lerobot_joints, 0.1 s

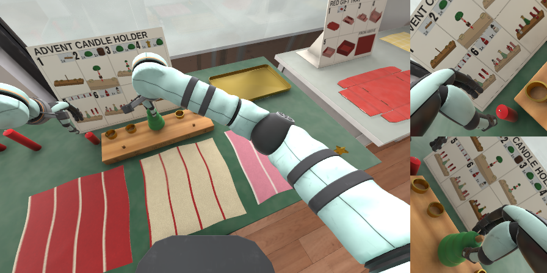R joints 89 4 -50 69 67 -91 63, 559 184 123, 0 0 -100, 80 60 0, 27, tips 13 17 104, 17 58 105, 4 57 105. L joints 25 90 -13 116 80 -77 79, 511 419 107, 0 0 -100, -96 -28 0, 43, tips 13 -12 105, 18 -67 106, 3 -67 105. Torso joints 158. Base. Head 0 42. Camera 199 3 497, 56 0 -83, 0 -100 0
{"right_j1.pos": 88.8, "right_j2.pos": 4.1, "right_j3.pos": -49.9, "right_j4.pos": 69.2, "right_j5.pos": 67.1, "right_j6.pos": -91.0, "right_j7.pos": 63.3, "right_grip.pos": 34, "right_thumb_x.pos": 13.3, "right_thumb_y.pos": 17.4, "right_thumb_z.pos": 104.5, "right_index_x.pos": 17.4, "right_index_y.pos": 57.8, "right_index_z.pos": 105.3, "right_middle_x.pos": 3.8, "right_middle_y.pos": 56.7, "right_middle_z.pos": 105.2, "left_j1.pos": 24.8, "left_j2.pos": 89.7, "left_j3.pos": -12.6, "left_j4.pos": 115.8, "left_j5.pos": 79.8, "left_j6.pos": -76.8, "left_j7.pos": 78.5, "left_grip.pos": 53, "left_thumb_x.pos": 12.6, "left_thumb_y.pos": -11.5, "left_thumb_z.pos": 104.7, "left_index_x.pos": 17.8, "left_index_y.pos": -66.9, "left_index_z.pos": 105.7, "left_middle_x.pos": 3.4, "left_middle_y.pos": -67.1, "left_middle_z.pos": 105.4, "t1.pos": 157.9, "forward.pos": 0.0, "left.pos": 0.0, "turn_left.pos": 0.0, "pan.pos": 0.0, "tilt.pos": 42.0}

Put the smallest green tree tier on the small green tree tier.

{"right_j1.pos": 88.8, "right_j2.pos": 4.1, "right_j3.pos": -49.9, "right_j4.pos": 69.2, "right_j5.pos": 67.1, "right_j6.pos": -91.0, "right_j7.pos": 63.3, "right_grip.pos": 35, "right_thumb_x.pos": 12.3, "right_thumb_y.pos": 16.4, "right_thumb_z.pos": 104.5, "right_index_x.pos": 18.4, "right_index_y.pos": 58.8, "right_index_z.pos": 105.3, "right_middle_x.pos": 3.8, "right_middle_y.pos": 58.7, "right_middle_z.pos": 105.2, "left_j1.pos": 24.8, "left_j2.pos": 89.7, "left_j3.pos": -12.6, "left_j4.pos": 115.8, "left_j5.pos": 79.8, "left_j6.pos": -76.8, "left_j7.pos": 78.5, "left_grip.pos": 54, "left_thumb_x.pos": 12.8, "left_thumb_y.pos": -10.6, "left_thumb_z.pos": 104.7, "left_index_x.pos": 17.8, "left_index_y.pos": -67.4, "left_index_z.pos": 105.7, "left_middle_x.pos": 3.8, "left_middle_y.pos": -67.4, "left_middle_z.pos": 105.4, "t1.pos": 157.9, "forward.pos": 0.1, "left.pos": 0.1, "turn_left.pos": 0.0, "pan.pos": 0.0, "tilt.pos": 42.0}
